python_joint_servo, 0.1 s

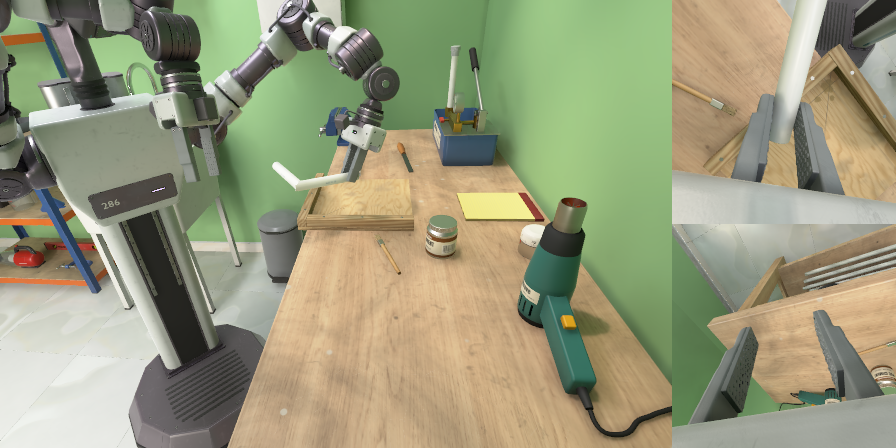R joints 150 -11 -103 91 -72 45 153, 408 96 254, 25 -10 -96, -59 77 -23, 56. L joints -19 130 3 97 -53 59 -158, 409 415 142, -7 -42 -90, -99 17 0, 21. Torso joints 642. Camera 1027 -64 495, -70 49 -52, 61 79 -7
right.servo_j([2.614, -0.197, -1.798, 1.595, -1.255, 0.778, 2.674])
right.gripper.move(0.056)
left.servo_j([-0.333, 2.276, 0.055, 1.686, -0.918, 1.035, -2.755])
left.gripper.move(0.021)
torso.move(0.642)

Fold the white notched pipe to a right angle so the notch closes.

left.servo_j([-0.425, 2.343, -0.052, 1.589, -0.864, 1.098, -3.003])
left.gripper.move(0.000)
